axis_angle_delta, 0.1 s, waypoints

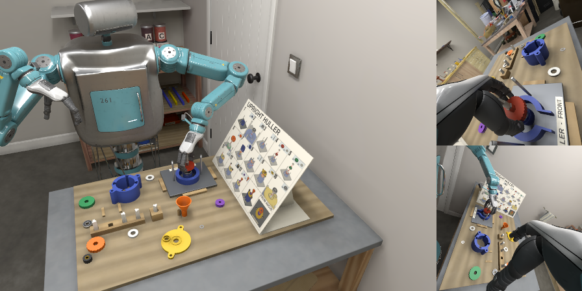R 370 -179 359, 0 0 -100, 50 87 0, 96, tips 15 -12 123, 21 106 124, 4 106 125. L 399 227 100, 0 -2 -100, -75 66 -1, 51, tips 14 -13 124, 24 -79 126, 6 -79 125. Base. Camera 1422 11 881, -79 27 -55, 31 95 1

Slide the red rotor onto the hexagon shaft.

right position: 0.0 0.0 0.0; rotation: -0.17 0.47 -0.87 0.2
left position: 0.0 0.0 -0.8; gripper: 3.7; thumb: 0.1 -1.7 -0.2; index: -0.1 0.8 -0.1; middle: 0.0 0.8 -0.1
